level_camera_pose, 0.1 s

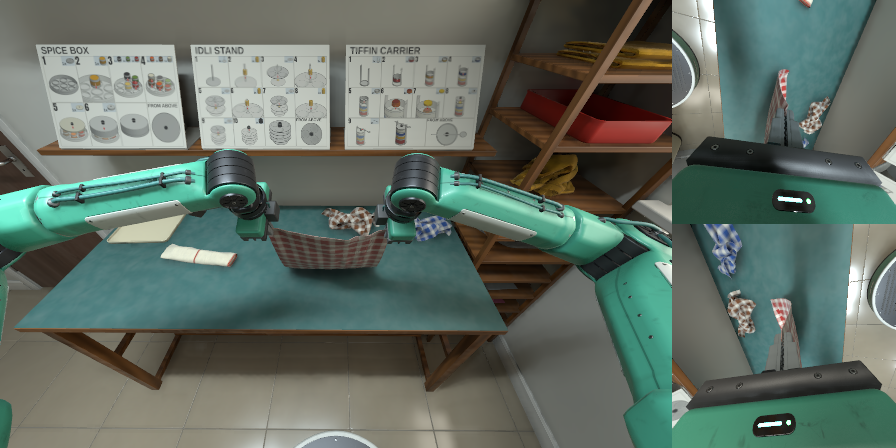R 127 397 409, 1 91 41, 0 41 -91, 2. L -162 391 412, 1 91 41, 0 -41 91, 2. Base. Head 0 42. Camera 1506, 0 67 74, 100 0 0
R532599352501591541500541409002 L460598353501591541500459591002 B500500500 E500500

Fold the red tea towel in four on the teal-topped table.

R532589356501596529501529404000 L460587357501596529499471596000
